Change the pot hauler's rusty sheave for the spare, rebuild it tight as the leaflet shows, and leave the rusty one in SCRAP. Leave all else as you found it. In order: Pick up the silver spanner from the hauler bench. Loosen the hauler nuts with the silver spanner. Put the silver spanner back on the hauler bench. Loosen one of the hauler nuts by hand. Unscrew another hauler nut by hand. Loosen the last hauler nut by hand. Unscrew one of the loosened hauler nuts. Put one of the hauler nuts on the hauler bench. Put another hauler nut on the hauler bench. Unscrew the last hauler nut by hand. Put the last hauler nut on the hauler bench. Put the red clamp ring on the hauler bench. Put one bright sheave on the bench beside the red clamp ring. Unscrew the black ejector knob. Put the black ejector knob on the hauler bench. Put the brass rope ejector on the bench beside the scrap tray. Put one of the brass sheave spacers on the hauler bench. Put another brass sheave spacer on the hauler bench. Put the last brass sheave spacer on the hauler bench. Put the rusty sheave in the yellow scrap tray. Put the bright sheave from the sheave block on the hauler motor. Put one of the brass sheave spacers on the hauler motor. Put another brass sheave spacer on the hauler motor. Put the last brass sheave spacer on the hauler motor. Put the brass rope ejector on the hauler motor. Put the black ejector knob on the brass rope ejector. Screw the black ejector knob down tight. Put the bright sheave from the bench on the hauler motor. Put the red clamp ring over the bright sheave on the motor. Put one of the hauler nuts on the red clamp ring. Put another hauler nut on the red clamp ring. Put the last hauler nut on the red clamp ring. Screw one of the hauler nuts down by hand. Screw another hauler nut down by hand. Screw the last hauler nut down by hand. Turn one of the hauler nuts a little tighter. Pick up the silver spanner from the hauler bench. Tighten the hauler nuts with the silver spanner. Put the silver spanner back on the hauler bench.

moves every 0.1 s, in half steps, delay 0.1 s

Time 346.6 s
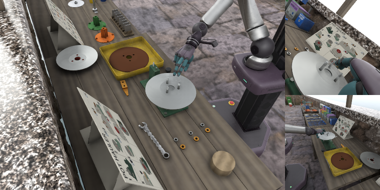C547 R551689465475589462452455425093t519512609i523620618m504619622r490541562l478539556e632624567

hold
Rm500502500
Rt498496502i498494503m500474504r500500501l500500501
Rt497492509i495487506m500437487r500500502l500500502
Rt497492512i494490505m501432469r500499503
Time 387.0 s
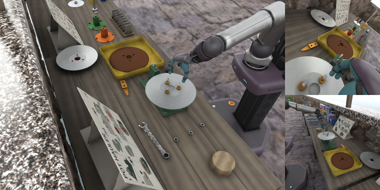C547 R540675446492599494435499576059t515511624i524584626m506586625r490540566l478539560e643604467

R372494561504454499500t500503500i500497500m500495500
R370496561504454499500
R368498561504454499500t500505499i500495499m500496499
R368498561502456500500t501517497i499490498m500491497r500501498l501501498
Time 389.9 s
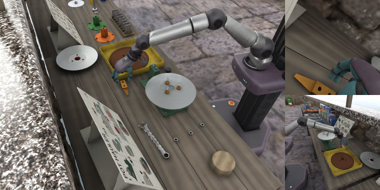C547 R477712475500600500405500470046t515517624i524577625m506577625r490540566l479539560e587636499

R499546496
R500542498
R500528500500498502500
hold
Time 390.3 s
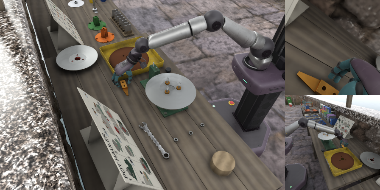C547 R477718474500600500405500468046t515517624i524577625m506577625r490540566l479539560e585638500

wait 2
R502500502
hold
Rt500507500i500494500m500494500
Rt500513500i500488500m500488500
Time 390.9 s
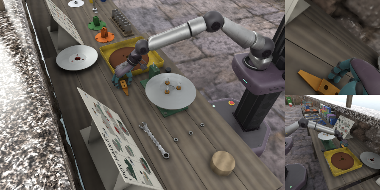C547 R477719474500600500405500468044t515517625i524576625m506576625r490540566l479539560e585639500

Rt500513500i500488500m500488500
Rt500510498i500495499m500496499
Rt503529490i498488496m500489495r500500497l500500498
Rt505544478i497479492m499481490
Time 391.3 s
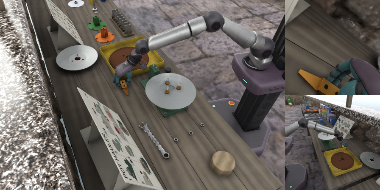C547 R477719474500600500405500468023t515528624i524566625m506567625r490540565l479539559e585639500

Rt506545475i497476490m499477489r500500497l501500497
Rt506545475i497474490m499476489r500500497l501501497
Rm500476488r500500497
Rt506544476m501477489r500500497l500500498
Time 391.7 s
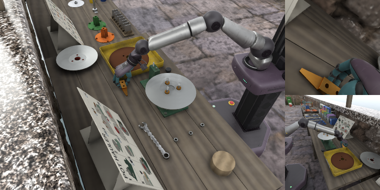C547 R477720474500600500405500468021t515530624i524566625m502565624r490540562l479539556e585639500

Rt505541479i497477491m504480491r500500497l500500498
Rt503537482i497480493m504482492l500500498
Rt502532486i496483494m502485494r500501497l500501498
Rt501528489i496485495m501487495l500501498
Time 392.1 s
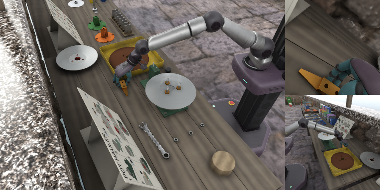C547 R477719474500600500405500468022t516529624i524566625m505566625r490540558l479540553e585639500

Rt501526490i497486495
Rt501524492i498487496m500488496r499501499l500501499
hold
R502496502t502529489i498484495m500486494r500502499l500501499
R502478502t502530488
R502454502t502532486i498483494m499484493r500501499
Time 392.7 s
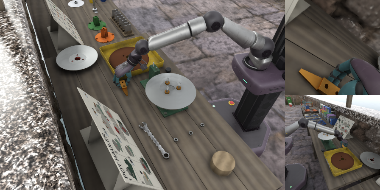C547 R477719474500600500405500468022t515528624i523566625m506566625r490542556l478542551e585639500

R500416502500498500500t503534486i498482494
R502388502500496500500
R500366502500494500500
R504360501500494500500
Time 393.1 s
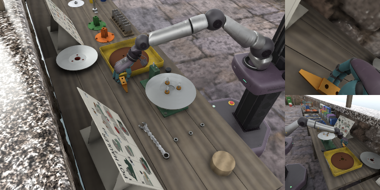C547 R477708474500600501406500467022t515529624i523566625m505565625r490543556l478542551e588634500

R511354502498494500500t503532487i498483494m500485493
R523360504498494500500
R555380511498492500500t503530488i499484495m500486494
R588410515500492500500
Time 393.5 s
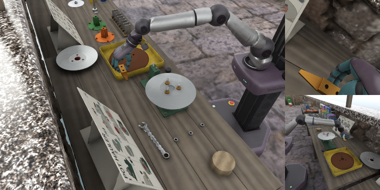C547 R478687475500600500407500464022t515529624i523566625m506565625r490543556l478542551e592628501

R617444520500492500500
R634470524500494500500
R643488526500494498500t503529489i497485495
R642498524500494498500t503528489i497486495
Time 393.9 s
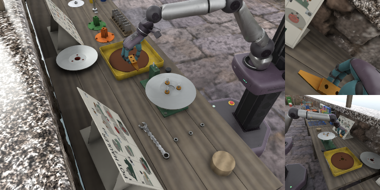C547 R492678477499600500408499460022t515528624i524565625m506566625r490543556l478542551e604615505

R632512522500494498500m500487494
R613526519500494498500
R575540513500494498500
R542544509t503530488i498485495m499486494
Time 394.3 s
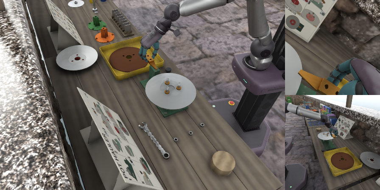C547 R515680480500600500410500457022t515528624i523565625m506566624r490543556l478542551e623602509

R517534503
hold
hold
hold
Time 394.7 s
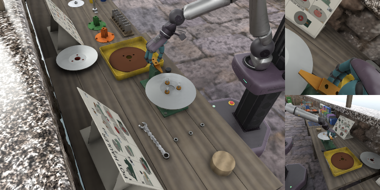C547 R518685481500600500410500456022t515528624i523565625m506565624r490543556l478542551e623602510

hold
R502498502
R504498501495498497500
R506500501495498495500
R506504501
R504510499
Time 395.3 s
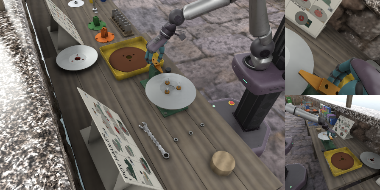C547 R518685481502600498410501456022t515528624i523565625m506565624r490543556l478542551e623602510

R502512500
R502514500498500500500
R502514502
R502514502
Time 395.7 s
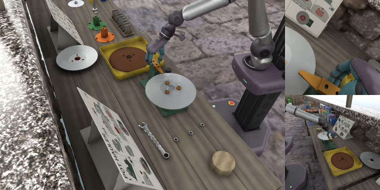C547 R519687481503600497411501455022t515528624i523565625m506565624r490543556l478542551e622602511

R502514502
R500514502
R502514502
R502514500
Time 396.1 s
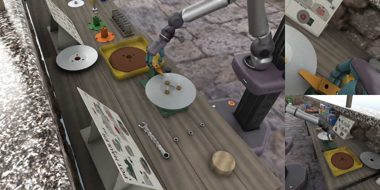C547 R519690481503600497411501455022t515528624i523565625m506565624r490543556l478542551e621603511

R502510500
hold
hold
hold
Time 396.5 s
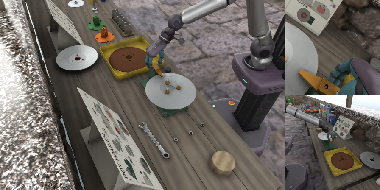C547 R519692481503600497411501455022t515528624i523565625m506565624r490543556l478542551e620603512

R502500502t502524492i499488496m500489496
Rt501508498i500496499m500496499
Rt500499500i500501500m500501500
Rt500497500i499503500m500503500
Rt500496500i499505500m500505500
Rt500488500i500512500m500512500r500499504l500498504
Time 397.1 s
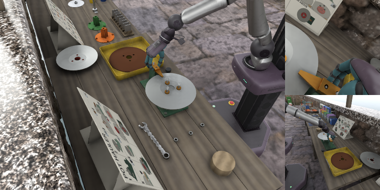C547 R519692481503600497411501455026t515526624i523567625m506567625r490543556l478542551e620603512

Rt500490500i501508500m500509500l500499503
Rt500494500m500505500r500498506l501498506
Rl501500503
Rr500500502l500500503
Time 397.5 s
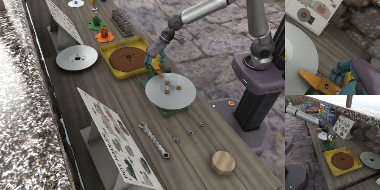C547 R519692481503600497411501455046t514516624i523577625m506578625r490541560l478540555e620603512

Rr500500502l500500502
Rr500500502
R502494500r500500502
R502478500r500500502l500500501
R502454502
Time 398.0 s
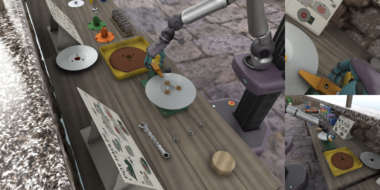C547 R519692481503600497411501455046t515516624i524577625m506578625r490541564l478540558e620603512

R505430505
R513418514502502500500r500500501
R537430540502502502500l501499501
R563454568
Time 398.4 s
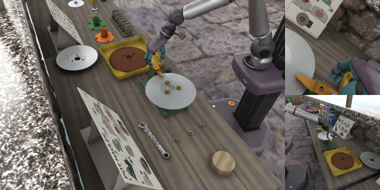C547 R520682482503600497410501455046t515516624i524577625m506578625r490540566l478540559e625601511

R583478591
R590498598502502502500
R585528593
R575558580502502502500
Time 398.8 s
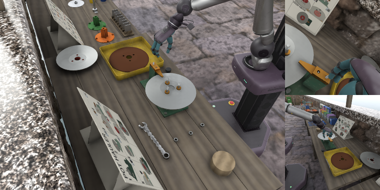C547 R530678493502600498410500456046t515516624i524577625m506578625r490540566l479539560e635597513

R553592558
R532614535502502502500
R517622515
R507618505
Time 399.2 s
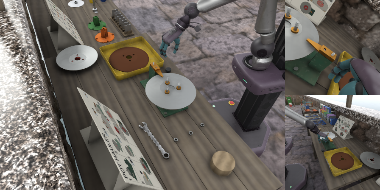C547 R539690503501600499410500457046t515516624i524577625m506578625r490540566l479539560e640596516

R504596501
R504574499
R502544502
hold
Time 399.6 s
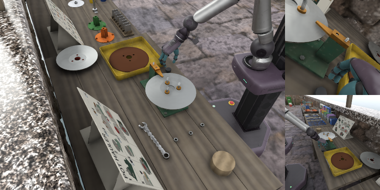C547 R540706503501600500410500457046t515516624i524577625m506578625r490540566l479539560e632599520

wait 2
R502500500
hold
R502502500
R500516498502494502500
